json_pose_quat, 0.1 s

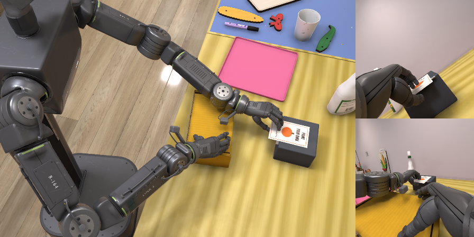R 551 -52 97, 10 76 -64, 98 2 18, 81, tips 12 -12 103, 17 89 104, 3 89 105, -10 91 102, -23 88 86. L 753 5 85, 65 -27 -71, -70 14 -70, 22, tips 13 -22 105, 18 -57 105, 4 -57 105, -10 -57 102, -23 -59 92. Base. Camera 508 -674 1091, -6 56 -82, 100 10 0
{"right": {"position": [0.551, -0.052, 0.097], "rotation": [0.241, -0.606, -0.673, -0.349], "gripper": 0.081, "thumb": [0.012, -0.012, 0.103], "index": [0.017, 0.089, 0.104], "middle": [0.003, 0.089, 0.105], "ring": [-0.010, 0.091, 0.102], "little": [-0.023, 0.088, 0.086]}, "left": {"position": [0.753, 0.005, 0.085], "rotation": [0.189, -0.565, 0.732, -0.330], "gripper": 0.022, "thumb": [0.013, -0.022, 0.105], "index": [0.018, -0.057, 0.105], "middle": [0.004, -0.057, 0.105], "ring": [-0.010, -0.057, 0.102], "little": [-0.023, -0.059, 0.092]}, "base": [0.000, 0.000, 0.000]}

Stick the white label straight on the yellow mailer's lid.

{"right": {"position": [0.551, -0.052, 0.094], "rotation": [0.242, -0.607, -0.673, -0.347], "thumb": [0.009, -0.008, 0.104], "index": [0.017, 0.088, 0.105], "ring": [-0.012, 0.087, 0.103], "little": [-0.024, 0.088, 0.086]}, "left": {"position": [0.758, 0.003, 0.086], "rotation": [0.189, -0.566, 0.732, -0.327], "gripper": 0.013, "thumb": [0.013, -0.028, 0.105], "index": [0.018, -0.053, 0.105], "middle": [0.003, -0.052, 0.105], "ring": [-0.010, -0.053, 0.102], "little": [-0.023, -0.055, 0.092]}}
